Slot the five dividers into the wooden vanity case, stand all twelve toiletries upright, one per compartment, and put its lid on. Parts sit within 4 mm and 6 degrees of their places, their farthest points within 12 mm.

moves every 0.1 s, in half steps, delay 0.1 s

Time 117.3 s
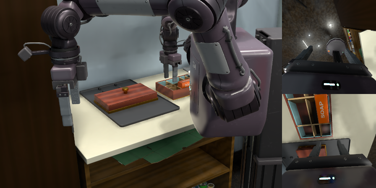C523 R530644637501600500553500415055e592546607 L457591440501600500497500600110e528522411

B468478487
B461473484
B455469482
B451466480
R498500499 B448465478
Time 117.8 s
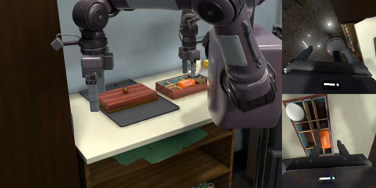C523 R556644652500600500549500413055e617546618 L473590459500600500503500600110e542522426

B447464478
R502498497502500501500 B448465478
B450466479
B455469481
B460473484
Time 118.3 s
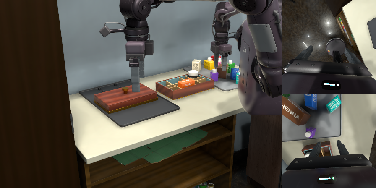C523 R598645673500600500541500409055e655546634 L499590488500600500511500599110e565522449

B467478486
B476483489
B485489493
B494496498
R495498497
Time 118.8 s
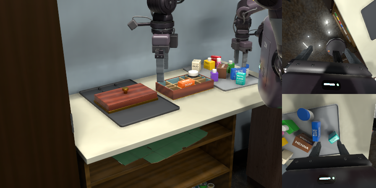C523 R624644683500600500536500407055e679546641 L516590503500600500516500599110e579522461

hold
hold
hold
hold
hold
